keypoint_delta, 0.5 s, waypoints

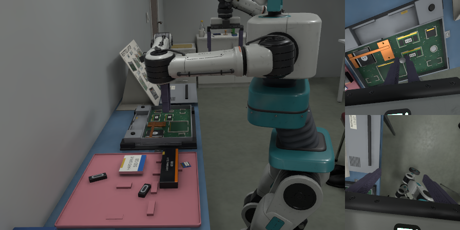R 232 285 1538, 0 100 0, 100 0 -4, 128. L -41 426 1212, 0 100 -1, 21 1 98, 19. Base. Camera 503, -1 35 94, 100 4 0

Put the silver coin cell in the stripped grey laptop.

R500499500500501500500501500 L514513605498500498500501507
